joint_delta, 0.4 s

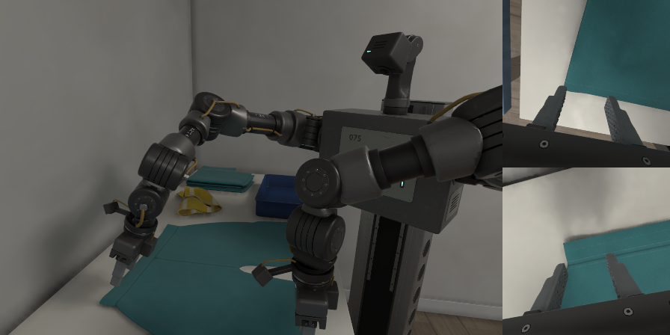R joints 103 15 -129 64 -67 6 11, 696 -312 69, 23 -29 -93, -79 -62 0, 52. L joints 109 7 -122 94 -60 17 -56, 536 89 70, 0 0 -100, -79 -61 -1, 52. Torso joints 660. Base. Camera 914 322 503, -68 -69 -27, -72 70 3

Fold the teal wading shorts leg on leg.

R473493491464517498486500 L475496493492509481500500 B500500500
